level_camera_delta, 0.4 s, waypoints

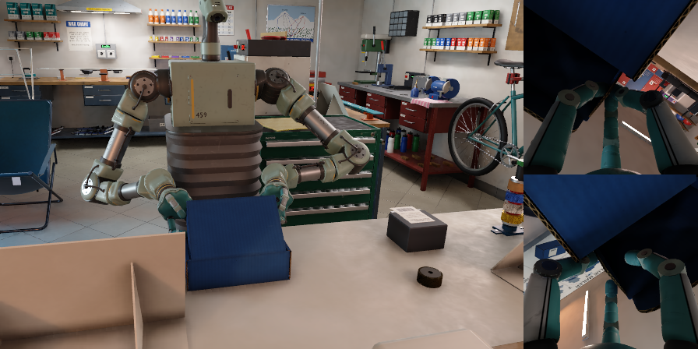R -171 428 936, 49 11 -86, 45 -88 14, 42, tips 0 -27 147, 25 14 147, -27 17 148. L 46 427 988, -3 11 -99, 47 88 8, 0, tips 0 6 145, 9 -5 147, -6 -2 145. Base. Camera 1393, 1 30 95, 100 -2 0

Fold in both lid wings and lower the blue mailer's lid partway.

R501501499500500500497t500499501i499499500m504497499 L500502499501500500524t500480487i471517476m525514478 B500500500
